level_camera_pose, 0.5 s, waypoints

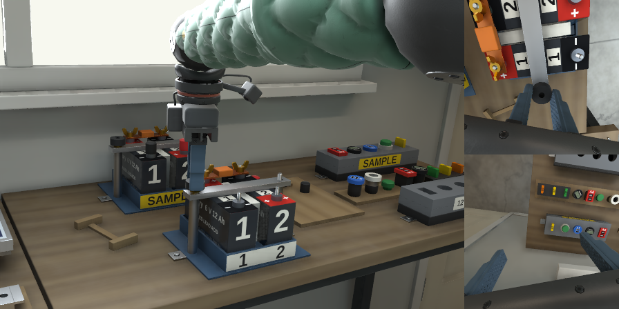R 524 57 1305, 0 100 0, -63 0 -78, 110. L -39 272 769, 1 100 0, 16 0 -99, 27. Base. Camera 400, 2 29 96, 100 -6 0
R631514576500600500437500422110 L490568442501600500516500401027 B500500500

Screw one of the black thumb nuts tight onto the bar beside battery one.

L491568442500600499420500440000
